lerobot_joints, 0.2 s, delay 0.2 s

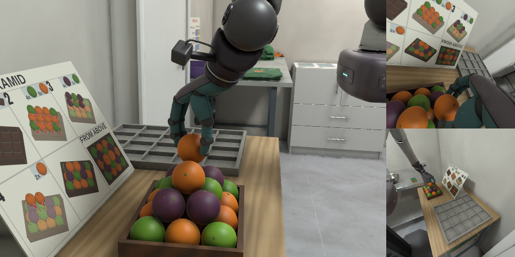R joints -33 47 22 104 112 -59 -38, 432 267 991, 0 -1 -100, 75 -66 0, 48, tips 15 15 124, 24 78 126, 6 78 125, -10 43 56, -22 42 51. Torso joints 830. Base. Camera 306 929 1205, 18 -95 -27, -98 -19 1
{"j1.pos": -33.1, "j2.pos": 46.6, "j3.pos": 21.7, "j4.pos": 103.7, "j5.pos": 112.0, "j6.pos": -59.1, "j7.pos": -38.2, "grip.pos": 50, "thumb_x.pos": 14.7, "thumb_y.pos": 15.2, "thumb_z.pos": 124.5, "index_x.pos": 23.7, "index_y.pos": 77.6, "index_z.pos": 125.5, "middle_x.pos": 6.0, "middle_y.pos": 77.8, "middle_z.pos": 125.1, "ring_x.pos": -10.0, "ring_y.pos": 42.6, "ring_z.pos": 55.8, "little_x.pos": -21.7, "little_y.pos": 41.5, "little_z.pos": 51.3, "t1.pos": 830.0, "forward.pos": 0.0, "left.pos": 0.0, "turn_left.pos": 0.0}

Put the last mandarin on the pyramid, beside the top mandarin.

{"j1.pos": -34.7, "j2.pos": 50.9, "j3.pos": 20.6, "j4.pos": 102.3, "j5.pos": 109.7, "j6.pos": -57.9, "j7.pos": -34.8, "grip.pos": 35, "thumb_x.pos": 15.7, "thumb_y.pos": 15.2, "thumb_z.pos": 124.4, "index_x.pos": 23.7, "index_y.pos": 76.6, "index_z.pos": 125.5, "middle_x.pos": 6.0, "middle_y.pos": 76.8, "middle_z.pos": 125.0, "ring_x.pos": -10.1, "ring_y.pos": 42.8, "ring_z.pos": 55.4, "little_x.pos": -21.1, "little_y.pos": 41.0, "little_z.pos": 51.7, "t1.pos": 830.1, "forward.pos": -0.1, "left.pos": 0.1, "turn_left.pos": 0.0}
